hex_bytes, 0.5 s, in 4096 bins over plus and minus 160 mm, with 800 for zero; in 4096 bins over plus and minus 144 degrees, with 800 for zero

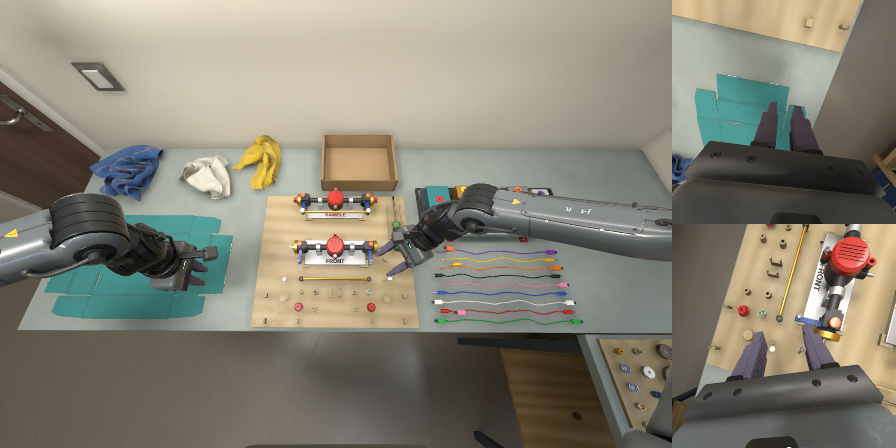R 141 666 180, -51 83 -22, -41 -1 91, 51. L -332 598 129, 0 100 0, 0 0 -100, 21. Base. Head 0 66. Camera 769, 0 91 41, 100 0 0

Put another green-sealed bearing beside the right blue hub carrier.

9896B891484E670701757800800800800800800C5E800800800800800
